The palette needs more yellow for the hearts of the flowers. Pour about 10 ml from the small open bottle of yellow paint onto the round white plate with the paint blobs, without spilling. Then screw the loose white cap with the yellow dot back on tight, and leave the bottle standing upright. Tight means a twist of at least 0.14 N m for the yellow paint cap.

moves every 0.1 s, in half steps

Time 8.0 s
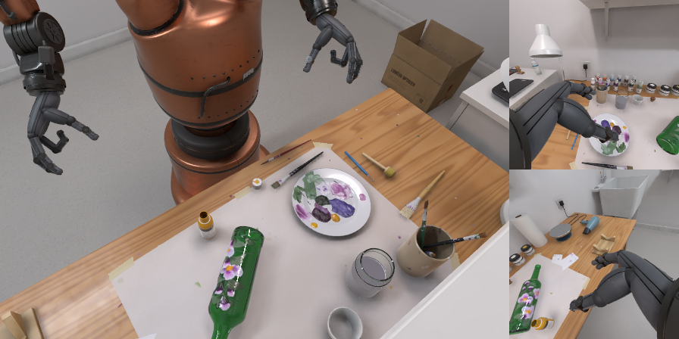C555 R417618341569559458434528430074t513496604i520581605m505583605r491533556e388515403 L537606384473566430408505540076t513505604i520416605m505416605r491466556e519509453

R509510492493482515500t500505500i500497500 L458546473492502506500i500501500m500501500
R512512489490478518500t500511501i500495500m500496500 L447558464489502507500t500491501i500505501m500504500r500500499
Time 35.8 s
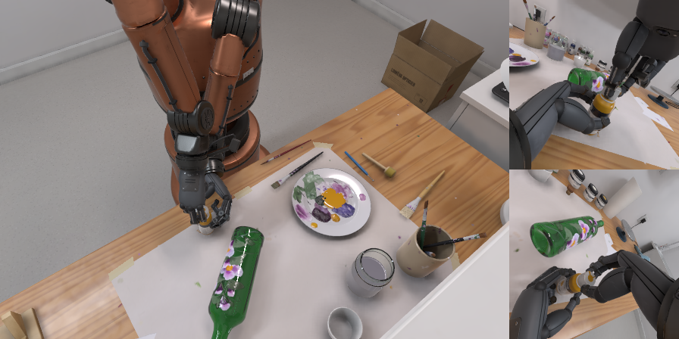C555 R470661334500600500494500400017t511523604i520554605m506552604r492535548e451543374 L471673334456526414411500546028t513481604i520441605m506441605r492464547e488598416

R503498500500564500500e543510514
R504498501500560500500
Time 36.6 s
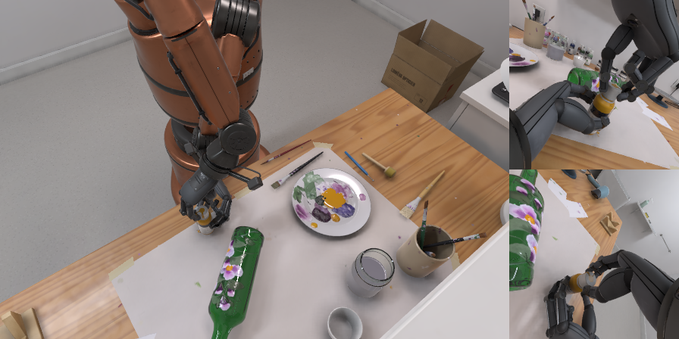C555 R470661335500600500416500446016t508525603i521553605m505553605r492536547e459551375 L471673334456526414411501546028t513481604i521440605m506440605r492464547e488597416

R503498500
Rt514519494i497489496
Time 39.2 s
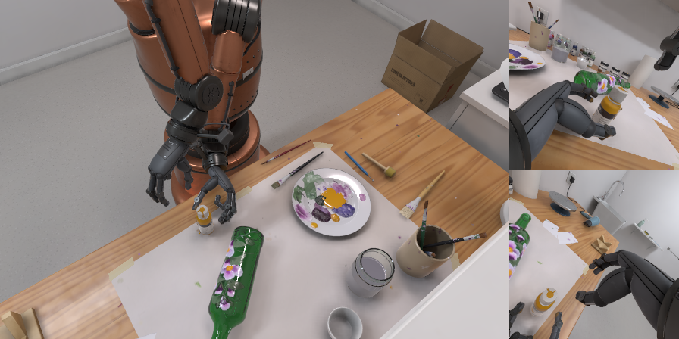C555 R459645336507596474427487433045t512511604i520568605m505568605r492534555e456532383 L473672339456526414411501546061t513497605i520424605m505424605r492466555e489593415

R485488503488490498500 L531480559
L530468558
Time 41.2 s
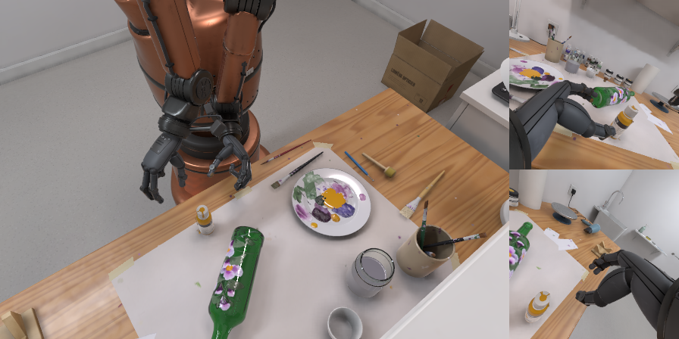C555 R456643337510594468431483430045t512511604i520568605m505568605r492534555e454531383 L482662355456526414411501546061t513497605i520424605m505424605r492466555e496580412

done
